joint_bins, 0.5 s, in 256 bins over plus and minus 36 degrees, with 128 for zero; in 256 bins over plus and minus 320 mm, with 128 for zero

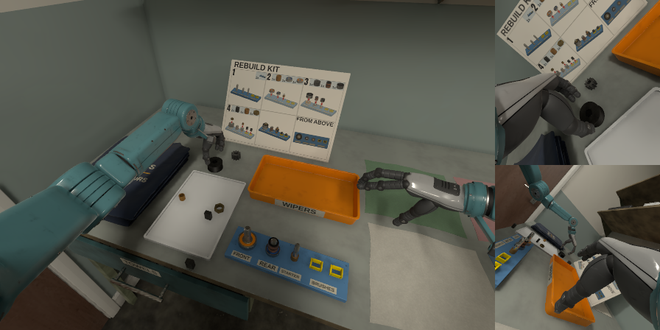R joints 109 34 -143 72 -143 -51 -127, 574 -132 139, 12 56 -82, 18 80 57, 96, tips 15 -12 123, 21 106 124, 4 106 125. L joints 63 29 -34 53 43 -60 2, 690 343 61, 0 0 -100, -100 7 0, 63, tips 15 -7 125, 21 -85 126, 4 -85 126. Torso joints 283. Base. Head 20 41. Camera 157 29 546, 71 26 -66, 34 -94 0

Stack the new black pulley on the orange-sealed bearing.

128 128 128 128 128 128 128 255 128 128 128 128 128 128 128 128 128 123 123 129 114 129 143 121 168 128 128 128 128 128 128 128 128 128 128 128 128 128 128 128
